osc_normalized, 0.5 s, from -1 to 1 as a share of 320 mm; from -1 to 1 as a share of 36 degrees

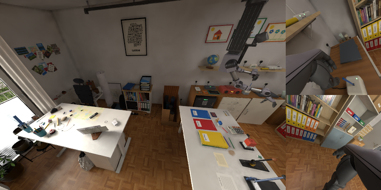R 626 -23 219, 0 0 -100, 100 0 0, 96, tips 15 -12 123, 26 105 124, 5 106 125, -16 106 122, -40 102 103. L 433 704 272, 0 0 -100, -53 -85 0, 24, tips 15 -27 124, 22 -66 125, 5 -66 126, -11 -40 66, -27 -38 60. Base. Camera 143 -2033 1220, -61 56 -57, 70 71 -6

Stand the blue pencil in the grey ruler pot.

[0.000, 0.000, 0.000, 0.000, 0.000, 0.000, -1.00, 0.000, 0.000, 0.000, 0.000, 0.000, 0.000, 0.000, 0.000, 0.000, 0.000, 0.000, 0.000, 0.000, 0.000, 0.000, 0.002, -0.002, -0.164, 0.000, 0.000, 0.000, 0.51, 0.000, 0.000, 0.000, 0.000, 0.000, 0.000, 0.000, 0.000, 0.000, 0.000, 0.000, 0.000, 0.000, 0.000, 0.000, 0.000, 0.000, 0.000]
